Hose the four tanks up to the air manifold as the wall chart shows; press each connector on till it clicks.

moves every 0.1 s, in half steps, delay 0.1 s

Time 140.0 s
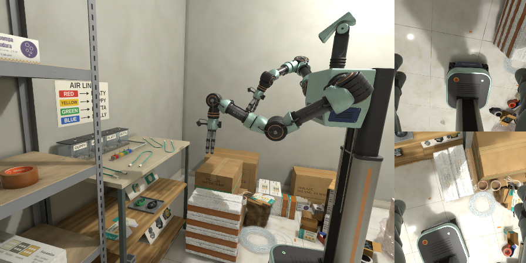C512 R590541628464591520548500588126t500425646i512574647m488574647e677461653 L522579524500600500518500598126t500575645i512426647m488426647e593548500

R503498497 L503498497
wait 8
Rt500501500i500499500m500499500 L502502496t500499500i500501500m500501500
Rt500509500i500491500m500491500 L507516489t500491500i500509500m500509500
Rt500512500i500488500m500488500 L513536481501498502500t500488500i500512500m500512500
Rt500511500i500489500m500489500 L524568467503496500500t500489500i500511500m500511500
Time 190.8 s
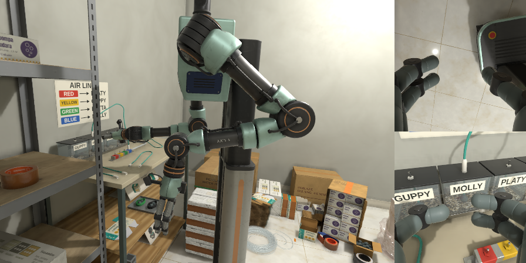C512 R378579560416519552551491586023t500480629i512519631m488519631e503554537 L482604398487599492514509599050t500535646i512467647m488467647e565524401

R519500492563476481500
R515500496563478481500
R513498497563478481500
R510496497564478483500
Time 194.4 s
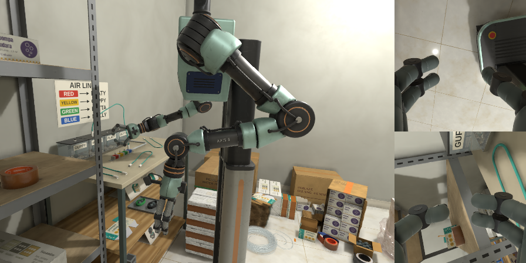C512 R388579550414530458528595510023t500480629i512519631m488519631e509528584 L482604398487599492514509599050t500535646i512467647m488467647e566524401

R504494492557468518500
R503494487557466518500
R506494485557462518500
R507496481554458517500
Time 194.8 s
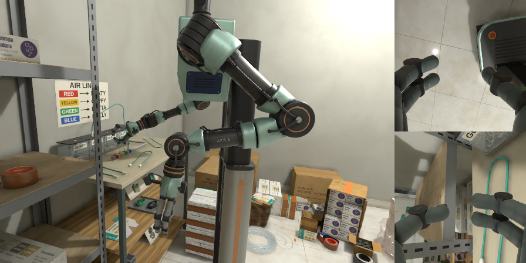C512 R388578548421538452506583555023t500480629i512519631m488519631e506524588 L482604398487599492514509599050t500535646i512467647m488467647e566524401

R509498474550458513500
R512498464546454505500
R516500457545452494500
R519502458535466476500
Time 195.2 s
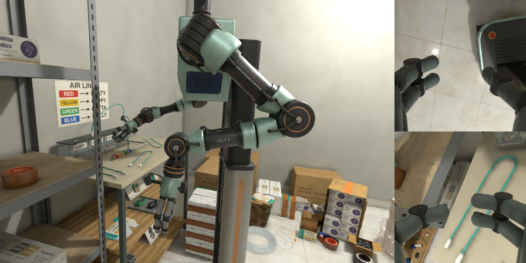C512 R391579542436552444477557579023t500480629i512519631m488519631e502522591 L482604399487599492514510599050t500535646i512467647m488467647e566524401

R518504459528484461500
R513504468519506451500
R508500478512526446500
R504498483507540447500
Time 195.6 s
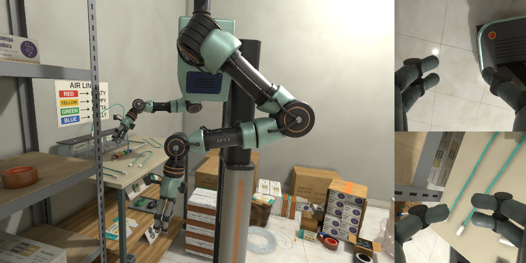C512 R395580534460578451489549587022t500480629i512519631m488519631e496530585 L482604398487599492514509599050t500535646i512467647m488467647e566524401

R504498486504548449500
R506496485503552453500
R507496484502556456500
R507496484505556459500
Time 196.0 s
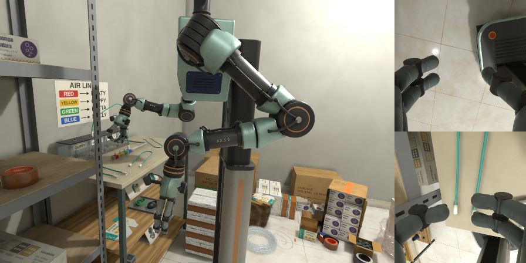C512 R396580531476591465539542582022t500480629i512519631m488519631e487541572 L482604398487599492514509599050t500535646i512467647m488467647e566524401

R509496482506554461500
R510496484506546466500
R508496488505536475500
R505496493501520486500
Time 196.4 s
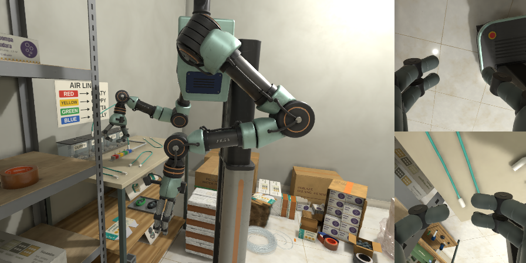C512 R398580528491596475575523561022t500480629i512519631m488519631e478547558 L482604398487599492514509599050t500535646i512467647m488467647e566524401

hold
hold
hold
B500500501
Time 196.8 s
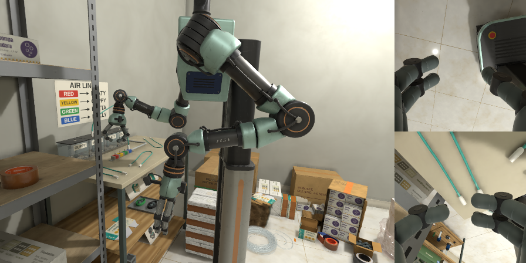C512 R398579528493597476580520557022t500480629i512519631m488519631e476548555 L482604398487599492514509599050t500535646i512467647m488467647e566524401

B497497510
B491492526
R504498502 B485487542
B481484552
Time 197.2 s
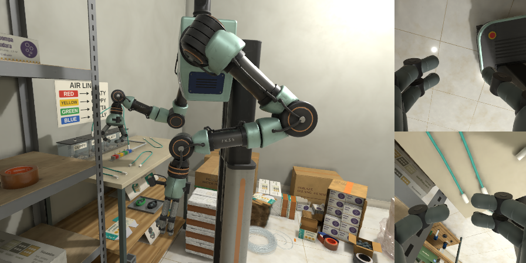C512 R397580523495597476576520562022t500480629i512519631m488519631e475548555 L487605399488599492509509599050t500535646i512467647m488467647e569524405

B481483553
B484485546
B490491530
hold
